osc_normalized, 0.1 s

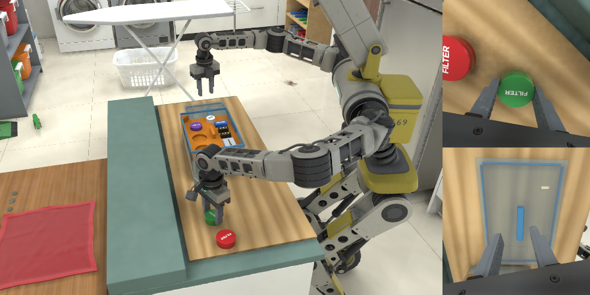R 578 -287 131, 0 0 -100, -84 -55 0, 39. L 483 320 32, 0 0 -100, 70 -72 0, 48. Base. Camera 362 1186 871, 9 -82 -56, -100 -9 -2

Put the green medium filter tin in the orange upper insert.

[0.000, 0.000, 0.000, 0.000, 0.000, 0.000, 0.29, 0.006, -0.027, 0.062, 0.000, 0.000, 0.000, 0.34, 0.000, 0.000, 0.000]
